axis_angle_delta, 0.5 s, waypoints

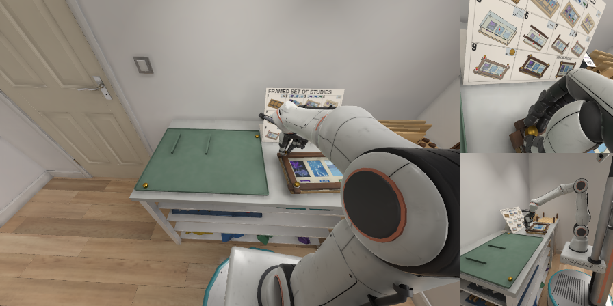R 609 -25 72, 0 1 -100, 77 -64 -1, 12, tips 20 48 176, 34 80 178, 8 83 177, -14 60 80, -31 59 72. Base. Camera 22 168 609, 70 10 -71, 15 -99 0

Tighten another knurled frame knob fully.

position: 0.1 -0.1 0.2; rotation: -0.02 0.01 -1.00 52.8; gripper: 0.0; thumb: 0.4 0.9 -0.2; index: -0.1 -0.6 -0.2; middle: 0.0 -0.5 -0.2; ring: 0.0 0.0 0.0; little: 0.1 0.0 0.0
base: 0.0 0.0 0.0
